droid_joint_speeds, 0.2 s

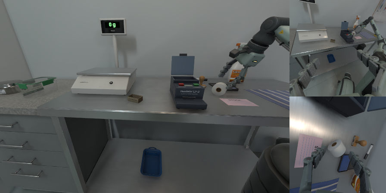R joints 91 114 -53 90 -91 98 -75, 294 -725 986, 43 -21 -88, 66 -59 47, 78. L joints 80 44 -17 125 -68 82 38, 371 53 1145, 25 -88 -41, -85 -40 35, 116. Torso joints 226. Camera 139 -60 1124, 70 -60 -38, -65 -76 0

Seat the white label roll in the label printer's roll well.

[0.28, 0.02, -0.18, -0.26, 0.24, -0.01, 0.27, 0.32, -0.03, 0.01, 0.01, 0.02, -0.01, -0.01, 0.00, 0.00, 0.009]
